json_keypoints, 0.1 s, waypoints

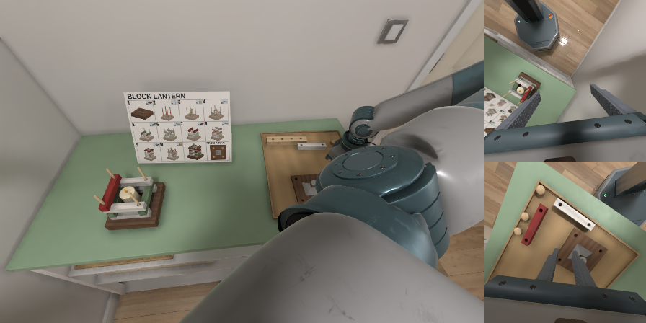R 165 -602 870, 0 0 -100, 31 95 0, 35. L 562 289 1241, 0 0 -100, 0 100 0, 128. Base. Head -46 50. Camera 107 -56 1485, 44 -46 -77, -72 -70 0
{"right": {"points": [165.4, -601.9, 989.9, 157.0, -628.2, 870.0, 174.0, -576.1, 869.9]}, "left": {"points": [561.9, 289.1, 1360.9, 561.6, 363.1, 1240.9, 561.7, 215.1, 1240.9]}, "base": [0.0, 0.0, 0.000], "head": [-0.802, 0.879]}

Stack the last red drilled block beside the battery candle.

{"right": {"points": [112.6, -663.9, 977.1, 96.2, -687.5, 857.4, 127.0, -642.2, 856.8]}, "left": {"points": [561.6, 289.3, 1361.0, 561.5, 363.3, 1241.0, 561.6, 215.3, 1241.0]}, "base": [0.2, 0.0, 0.001], "head": [-0.786, 0.877]}
